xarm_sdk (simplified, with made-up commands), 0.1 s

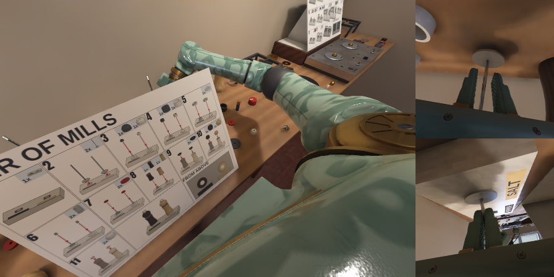R 563 -158 69, -6 77 -64, -100 -8 0, 4. L 584 180 43, 60 -22 -77, 35 94 0, 22. Base. Head -39 53. Camera 147 -47 429, 47 -38 -80, -63 -78 0
right.set_servo_cartesian([562.6, -158.1, 69.5, -180.0, 50.3, -85.2])
right.set_gripper_position(31)
left.set_servo_cartesian([584.1, 180.0, 43.2, 179.9, 40.0, 159.3])
left.set_gripper_position(171)
base.move(0.0, 0.0, 0.0)
head.move(-38.8, 53.0)

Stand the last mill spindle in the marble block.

right.set_servo_cartesian([562.5, -158.0, 69.8, -180.0, 50.3, -85.2])
right.set_gripper_position(0)
left.set_servo_cartesian([584.0, 179.2, 43.5, 179.9, 40.0, 159.4])
left.set_gripper_position(1)
base.move(0.0, -0.2, 0.0)
